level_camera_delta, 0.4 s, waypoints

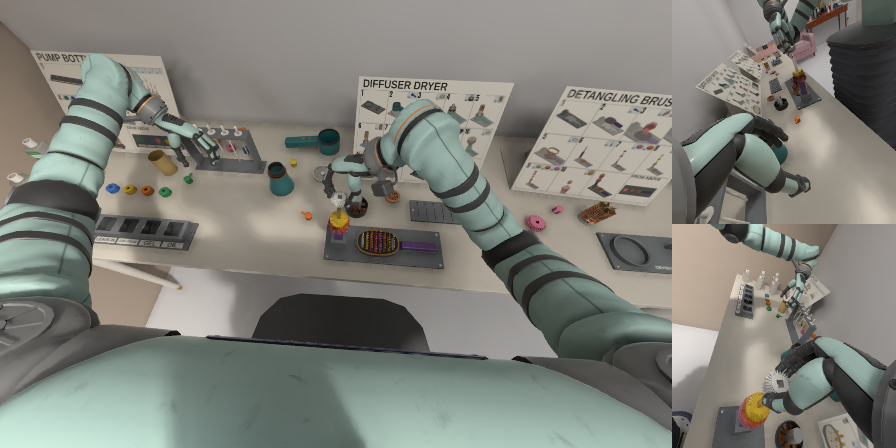R 3 384 261, -18 96 -23, -77 0 63, 30, tips 13 15 104, 18 57 105, 3 58 105. L -346 428 399, 3 93 -35, -99 -1 -11, 54, tips 13 -6 105, 18 -72 105, 4 -73 105. Base. Camera 629, 0 89 46, 100 0 0

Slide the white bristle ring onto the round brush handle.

R499507502500500500485t501520495i499488497m500492498 L500500500500500500501t500500500i500500500m500500500 B500500500
